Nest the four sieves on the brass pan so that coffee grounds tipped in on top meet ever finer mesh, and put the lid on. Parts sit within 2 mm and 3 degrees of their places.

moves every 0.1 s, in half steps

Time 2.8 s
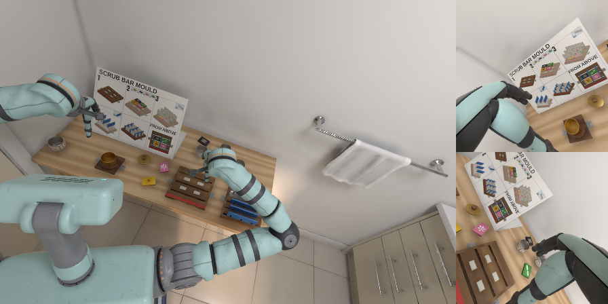C550 R517667356500600500487500599081t513490603i518589604m503590605e578655299 L426640368500600500512500401081t513510603i518411604m503410605e362616316

R498496496 L497498497
R498490496 L498490496e503492497
R500474494503500500500e500470489 L500472492503500500500e505468483
R500456492e500446480 L500454489e506448473
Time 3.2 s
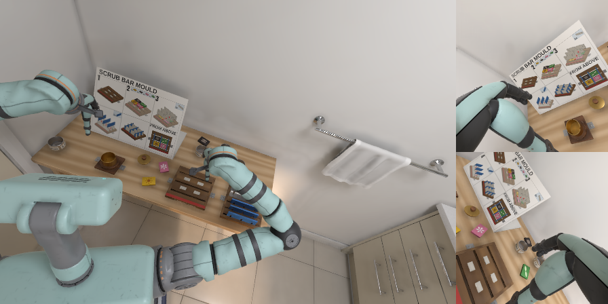C550 R518664356500600501488499599081t513490603i518589604m503590605e578653297 L426636368500600501512501401081t513510603i518411604m503410605e362613314

R498444490e497430477 L498444490e508442474
R498446493e497426477 L497446494e509446481
R499452499e497426477 L497456500e508452486
R499460501e497430477 L497462503e508456488
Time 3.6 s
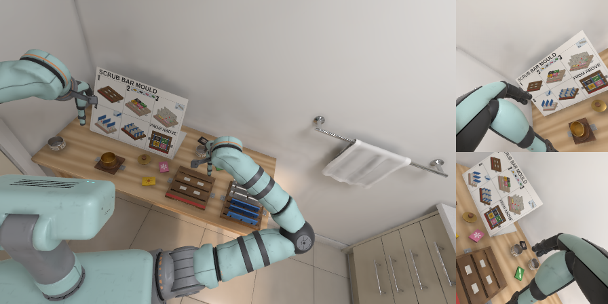C550 R518652355500600501487499599081t513490603i518589604m503590605e577637292 L426625367500600501512501401081t513510603i518411604m503410605e364600309

R499464501e495430479 L496466504e505460491
R499472501500500500500e495430479 L497474503499500499500e506462494
R497486500e495450485 L497488503e504476498
R497498500500500500500e496480496
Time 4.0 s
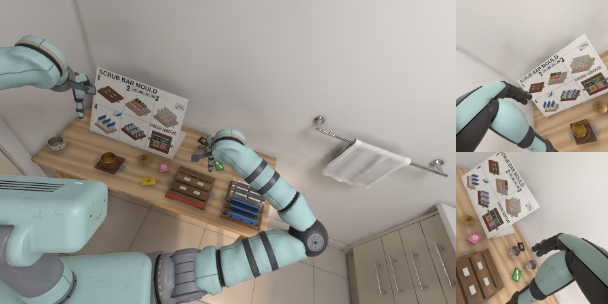C550 R517648356501600500488500599081t513490603i518589604m503590605e576623288 L426621368500600500512500401081t513510603i518411604m503410605e365591307

hold
L499498501
hold
R498494493500500500500
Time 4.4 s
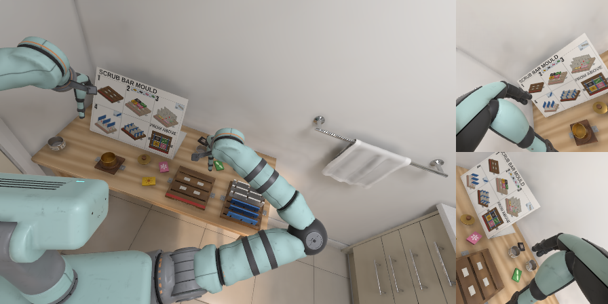C550 R517649357500600500488500599081t513490603i518589604m503590605e576623288 L426622369500600500512500401081t513510603i518411604m503410605e365592307

B502496494
L497494494 B508486481
B515473465
B521462451
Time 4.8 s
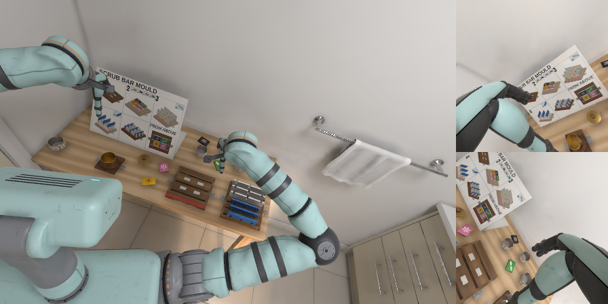C550 R532647356502600500495500600081t513490603i518589604m503590605e584623285 L441621375501600500505500400081t513510603i518411604m503410605e375592316

B525455441
B527450436
B526449435
B524453438
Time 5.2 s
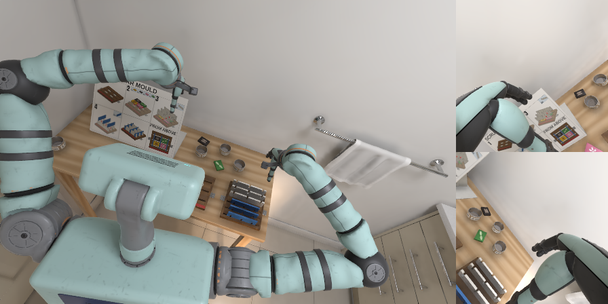C550 R576649352500600499515501599081t513490603i518589604m503590605e610624272 L491622389500600500485500401081t513510603i518411604m503410605e410592342

B521460447
B517469459
B511481474
hold
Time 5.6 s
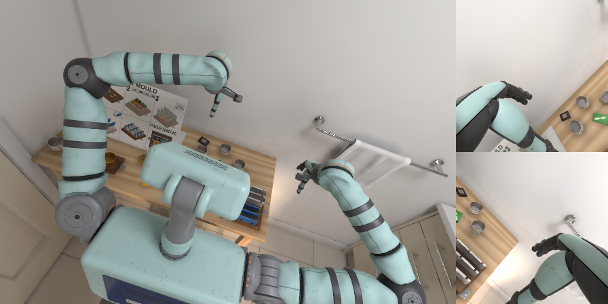C550 R598649345500600499526501597081t513490603i518589604m503590605e625623260 L518621391500600500474500403081t513510603i518411604m503410605e436592356

hold
hold
hold
hold
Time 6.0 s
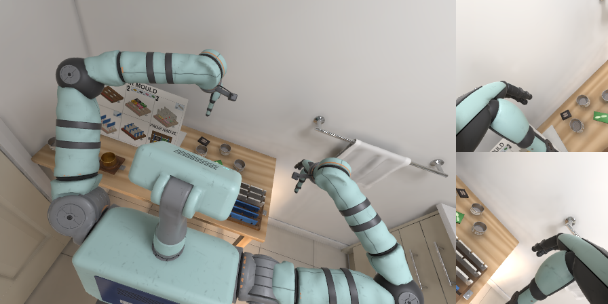C550 R595648345501600500525500597081t513490603i518589604m503590605e625623260 L515621390501600500474500403081t513510603i518411604m503410605e436592356

hold
hold
R494494497
hold
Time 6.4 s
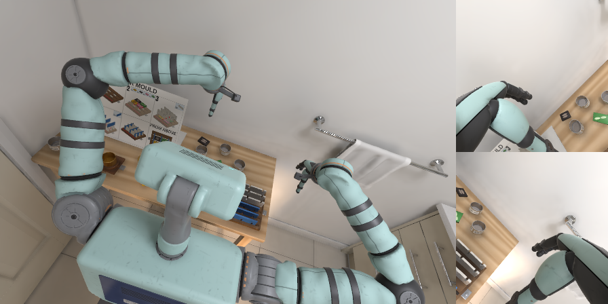C550 R597648345500600499525500597081t513490603i518589604m503590605e625623260 L516621390500600500474500403081t513510603i518411604m503410605e437592356

hold
L507520507t500497501i500503501m500503500
L520546517t500495501i500505501m500505500
L527568526500504500500m500505500
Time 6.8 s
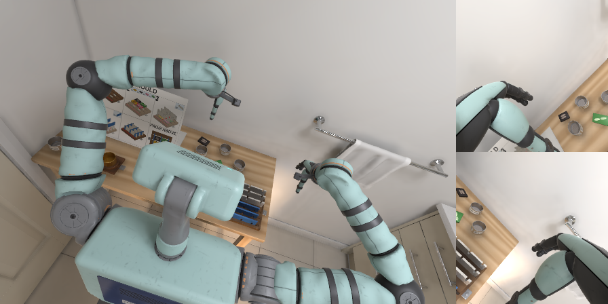C550 R596648345500600500525500597081t513490603i518589604m503590605e625623260 L519628393500600500474500403080t513507604i518415605m503414605e438594358

L530584532500508500500t500495500i500505500m500505500
L531592535500510500500t500498500i500501500m500501500
L531592535501510499500t500493501i500504501m500502500
L531592535501510499500t500498500i500502500m500502500
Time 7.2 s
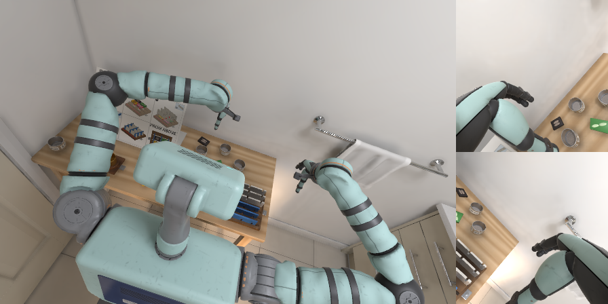C550 R596648345500600499525500597081t513490603i518589604m503590605e625623260 L527650401500600500467500406071t513502605i518419606m503417605e444605366

L533592535501510499500t500495501i500504500
L533592535501510499500t500489501i500507501m500504501
L532594536501510499500t500502500i500499500m500501500
L531594537501510499500t500504499
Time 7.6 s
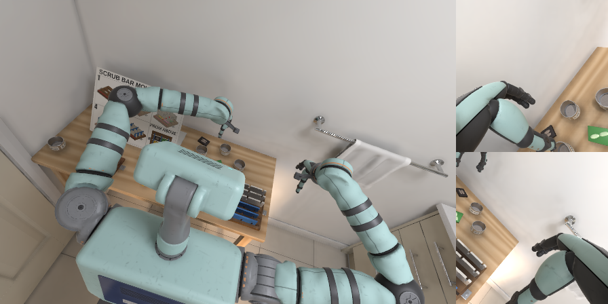C550 R596648345500600500525500597081t513490603i518589604m503590605e625623260 L535671410499600500460499408063t513497606i518422606m504420606e450619373

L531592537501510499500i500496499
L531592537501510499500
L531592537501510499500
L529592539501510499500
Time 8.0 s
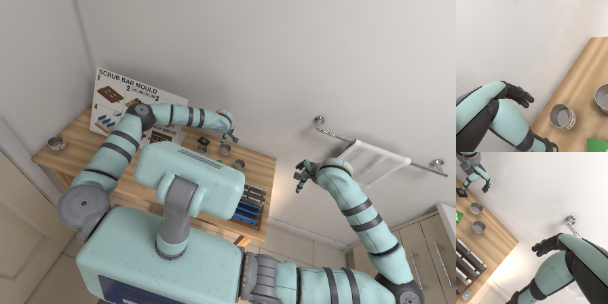C550 R596648345500600500525500597081t513490603i518589604m503590605e625623260 L542693419499600499453499412070t513502604i518420605m504419605e459635376

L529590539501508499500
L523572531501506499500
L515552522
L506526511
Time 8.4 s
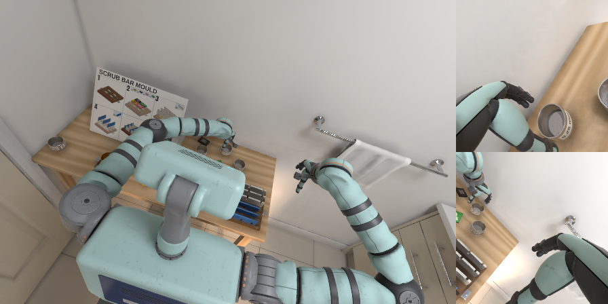C550 R596648345500600499525500597081t513490603i518589604m503590605e625623260 L547708425499600499449499414070t513502604i518420605m504419605e468649374

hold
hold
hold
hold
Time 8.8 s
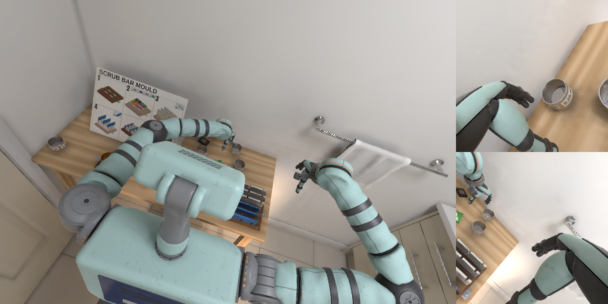C550 R596648345500600500525500597081t513490603i518589604m503590605e625623260 L547708425500600500450500414070t513502604i518420605m504419605e468650374

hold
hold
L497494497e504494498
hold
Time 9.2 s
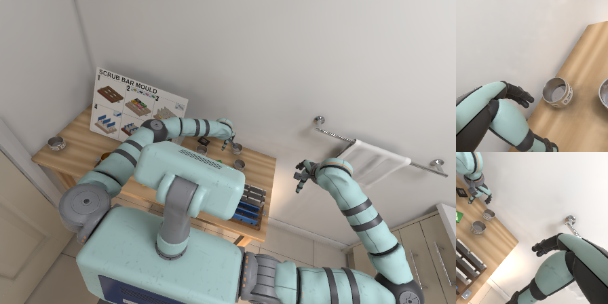C550 R596648345500600499525500597081t513490603i518589604m503590605e625623260 L547708425500600500450500414070t513502604i518420605m504419605e468649374

L497494497
hold
hold
L496482490
L492466482
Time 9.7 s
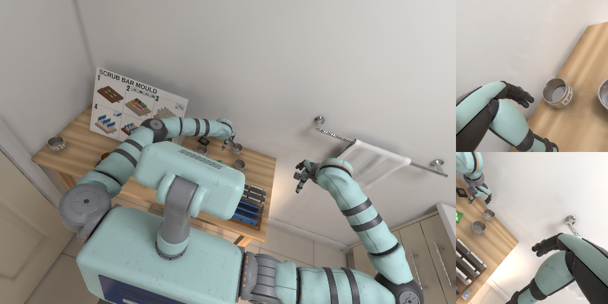C550 R596648345500600499525500597081t513490603i518589604m503590605e625623260 L547707424500600500450500414070t513502604i518420605m504419605e468647374

L489448471
L489434459
L486430454
L485430455
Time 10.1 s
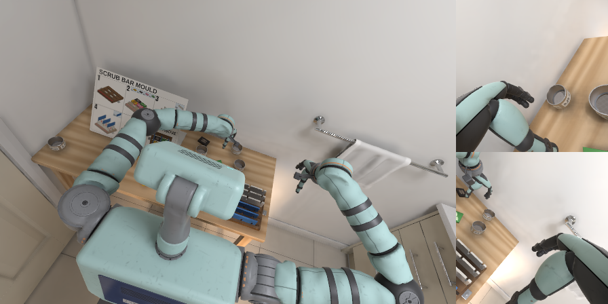C550 R596648345500600499525500597081t513490603i518589604m503590605e625624260 L545694417500600501450500414070t513502604i518420605m504419605e461638375

L486438462
L489452471
L492472482
L496488493
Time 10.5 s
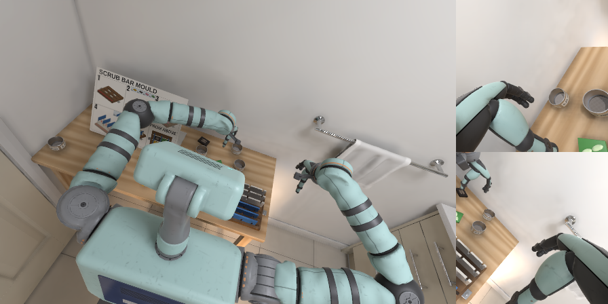C550 R596648345500600499525500597081t513490603i518589604m503590605e625623260 L543684410500600500450500414070t513502604i518420605m504419605e458631375

hold
hold
B501500499
B509500490
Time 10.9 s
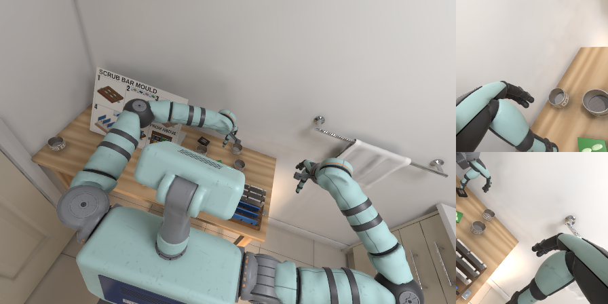C550 R597648345500600499526500597081t513490603i518589604m503590605e625623260 L543684410500600500449500414070t513502604i518420605m504419605e458631375

B522501475
B532502464
B534501463
B526501472
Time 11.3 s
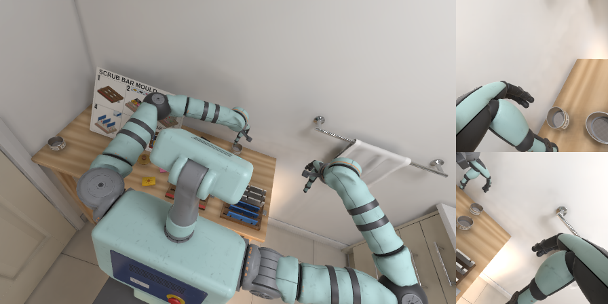C550 R607649348500600499535501594081t513490603i518589604m503590605e627623259 L560685417500600500442500419070t513502604i518420605m504419605e472631390

hold
hold
hold
hold
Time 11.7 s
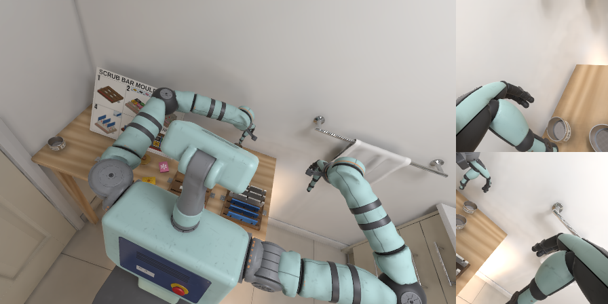C550 R608647346501600500536500593081t513490603i518589604m503590605e628624259 L563683417500600501440501420070t513502604i518420605m504419605e474630393

hold
hold
hold
hold
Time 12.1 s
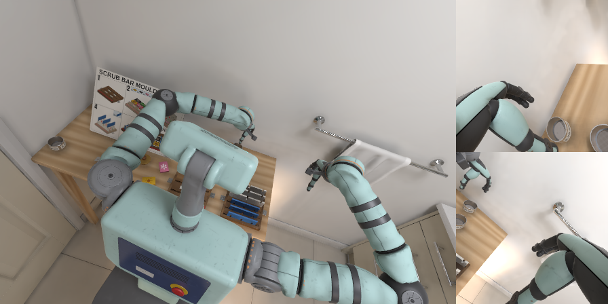C550 R609649348500600499537501593081t513490603i518589604m503590605e627623259 L563685419500600500440499420070t513502604i518420605m504419605e474631393

hold
hold
L497512506500514500500
L499530513500528500500
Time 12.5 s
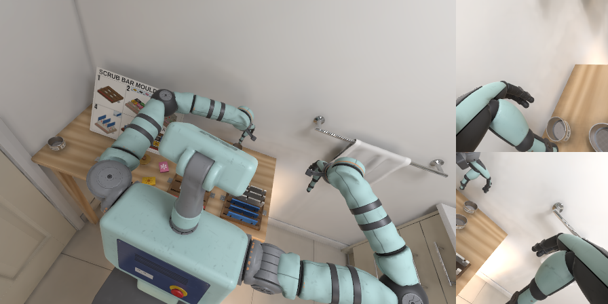C550 R608648347500600500536500593081t513490603i518589604m503590605e627623259 L563685418500600500436500423070t513502604i518420605m504419605e474632394

L499534516500534500500
L498534514501536499500
L498532514500536497500
L498532514499536499500
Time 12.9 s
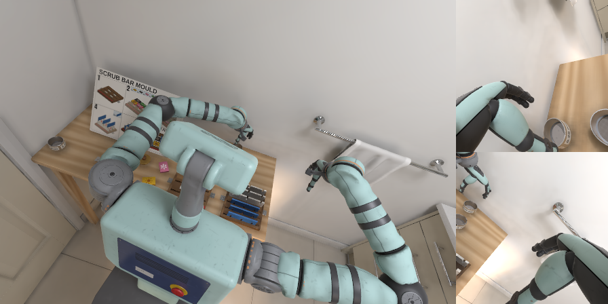C550 R609648347500600499537500593081t513490603i518589604m503590605e627624259 L563694422500600500418500443070t513502604i518420605m504419605e471642396

L498534514500536500500
L498534514500536500500
L496534516501536499500
L495534517501534499500
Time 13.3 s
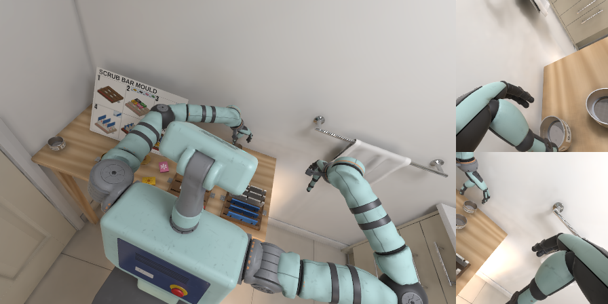C550 R609648347500600499537500593081t513490603i518589604m503590605e627624259 L563702426500600500405500468070t513502604i518420605m504419605e471652396

L495532517500532500500
L496528513500530500500
L496516507501518499500
hold
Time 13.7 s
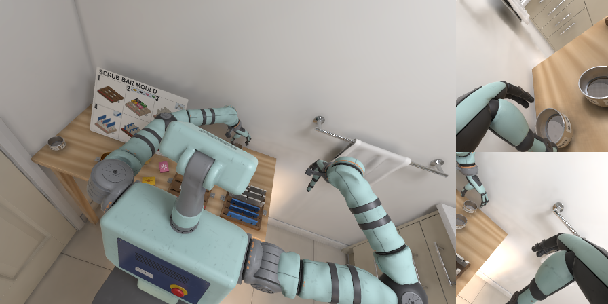C550 R609648347500600499537500593081t513490603i518589604m503590605e627624259 L563708429500600499401500487070t513502604i518420605m504419605e475659394

hold
hold
hold
L499520499501500501500
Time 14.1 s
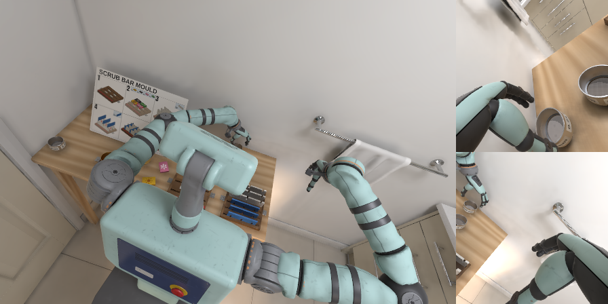C550 R608648347500600499537500593081t513490603i518589604m503590605e627624259 L563709429500600500401500487070t513502604i518420605m504419605e475659394

L501544499t500497500i500503500m500503500
L500548500t500491500i500508500m500508500
L497542497t500498500i500501500m500501500
L496522499t500491500i500505500m500503500
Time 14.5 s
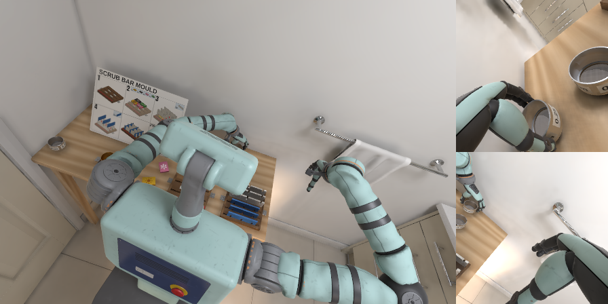C550 R609648347500600499537500593081t513490603i518589604m503590605e627624259 L563720429500600500401500487061t513497604i518424605m504423605e477664392

Lt500496500m500504500
L497496497t500495500
Lt500501500i500499500m500505500
Lt500495500i500503500m500501500
Lt500487499i500508500m500502499
Lt501479497i500513499m500505499
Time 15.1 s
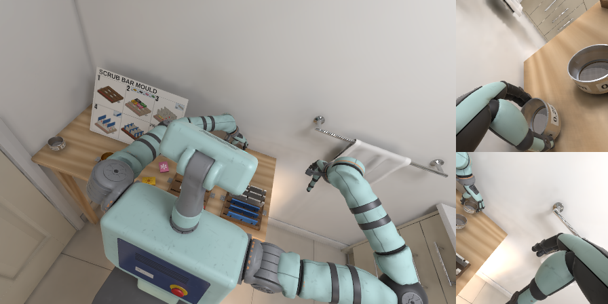C550 R609648347500600499537500593081t513490603i518589604m503590605e627624259 L563720429500600500401500487053t513493605i518427605m504427605e478665391

Lm500506499
L497492497t501480497i499514499m500508499
L498474493t501482498
L504454484t501484498i499512499e496472507
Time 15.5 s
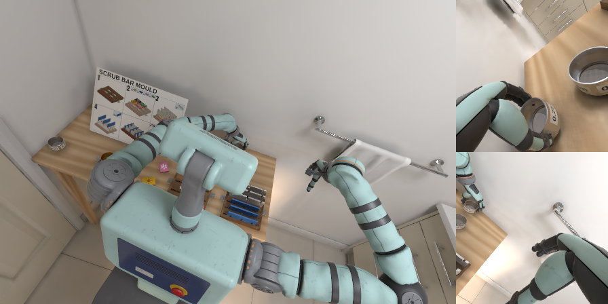C550 R609648347500600499537500593081t513490603i518589604m503590605e627624259 L563718429500600500401500487051t513491604i518428605m503427605e477664392

L513436466t501486499i499510500m501506500e497460509
L523422447t501487499i500509500e500454508
L528418436t500489499i500507500m501505500e507450504
L531418433
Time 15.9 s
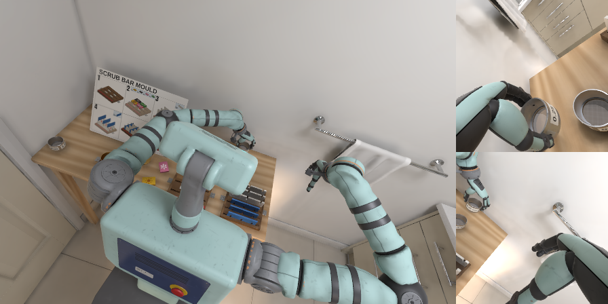C550 R608648347500600499537500593081t513490603i518589604m503590605e627624259 L568705421500600501401500487052t513492604i518428605m504428605e476653394

L532418431t501487499i499508499m500505499
L531422427t501485498i499509499
L529422429t501484498m500506499
L529420429t501485499
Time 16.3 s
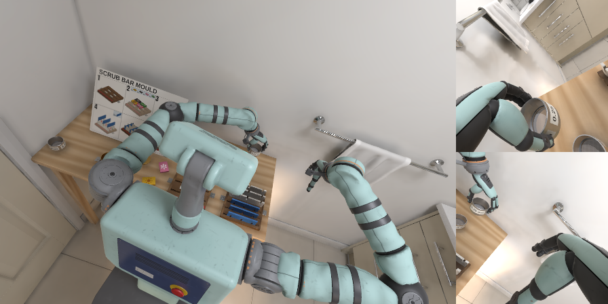C550 R609648347500600499537500593081t513490603i518589604m503590605e627623259 L576685404500600501401500487052t513492604i518428605m503428605e480642392

L528420427
L525424430
L518436443
L512452459
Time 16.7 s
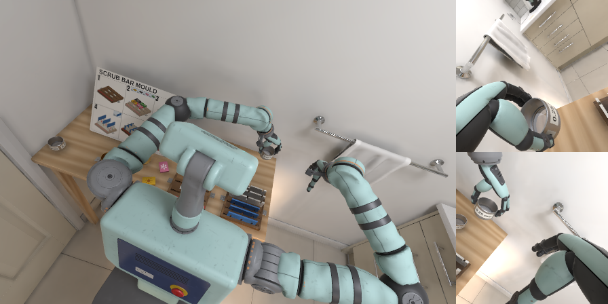C550 R609648347500600499537500593081t513490603i518589604m503590605e627623259 L583670389499600501401500487052t513492605i518428605m503428605e486631388

L505472477t500484499i499510500
Lt500483498e504494496
L496496499
Lt501482497i499512499
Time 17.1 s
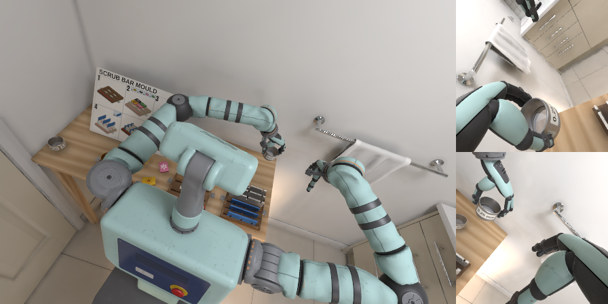C550 R609648347500600499537500593081t513490603i518589604m503590605e627623259 L584667386500600500401500487051t513492605i518428605m503428605e487628387

Lt501481497m501507499
B500502505
Lt501482498m500506499 B499505513
Lt501484498i500510499 B498509522
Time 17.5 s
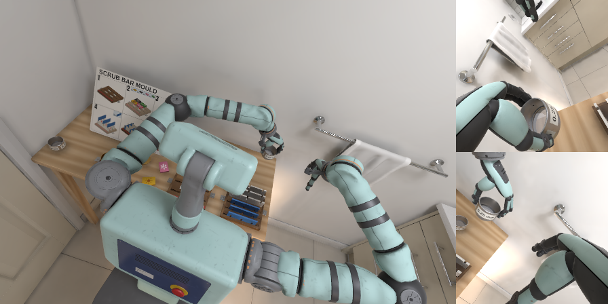C550 R607648349500600500535500594081t513490603i518589604m503590605e627623262 L581667388499600500401499486051t513492604i517428605m503428605e484628387

Lt501485499m500505500 B498512531
Lt501487499i500509500 B497515539
Lt500488499i499508500 B496518547
B495521554
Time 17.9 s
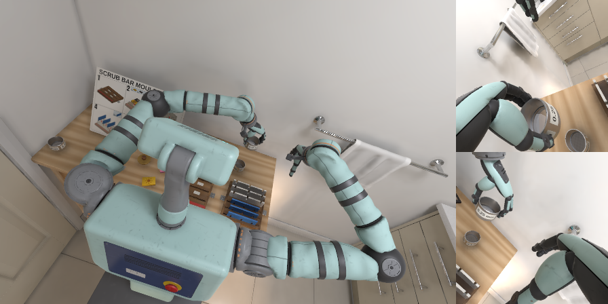C550 R591648363500600499523501597081t513490603i518589604m503590605e621623278 L561667398500600500403500474052t513492604i518428605m503428605e465628386

Lt501486499i499509500m501505499 B494524560
Lt501485499 B494526566
Li500510499 B493527571
Lt501483498i500511499m500506499 B493528575
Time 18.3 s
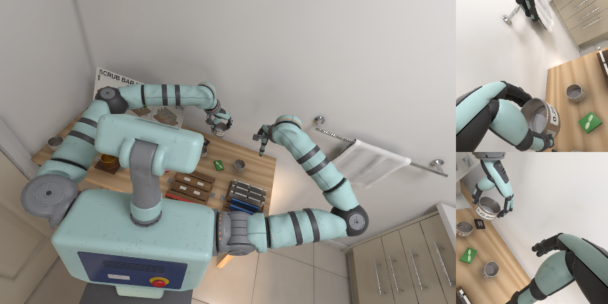C550 R561648382501600499503501600081t513490603i518589604m503590605e608623304 L524667410500600500411500455052t513492605i518428605m504428605e433628378

Lt501482498i499512499 B493529577
B492530578
Li499511499 B492531579
Lt501483498 B492531579
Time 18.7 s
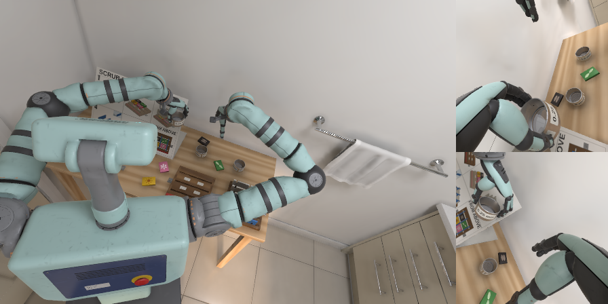C550 R521648395501600500479501598081t513490603i518589604m503590605e585624332 L478667414500600500424500435051t513492605i517428605m503428605e397628361

B492530577
B493528574
Lt500484498i500510499 B494527570
B494525566
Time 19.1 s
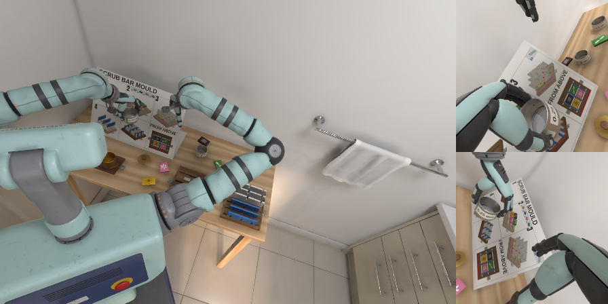C550 R485648398501600500459500591081t513490603i518589604m503590605e558624352 L439666408500600500439500420051t513492605i518428605m503428605e368628337

B494523560
Li499509500m501505500 B495521554
Lt501485499 B496518546
B497515538
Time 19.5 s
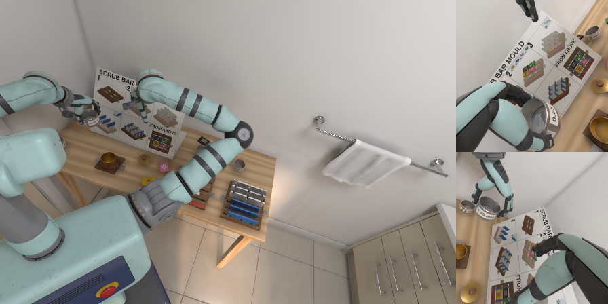C550 R451648395501600500442500582081t513490603i518589604m503590605e535624362 L404666395500600500456500410052t513492604i518428605m503427605e351628315

B497512531
B498508522
Lt501483498i499511499m500506499 B499505512
Lt501482498
